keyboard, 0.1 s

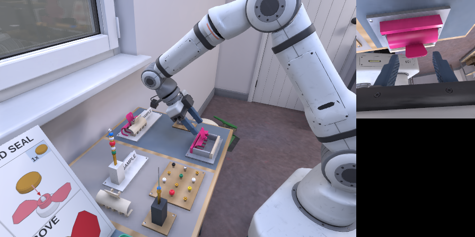R 79 422 634, 64 76 -10, 29 -12 95, 54. Base. Camera 517, 2 53 85, 100 -3 0

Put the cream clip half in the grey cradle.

> a8 r5 s7 i1 e3 j2 z6
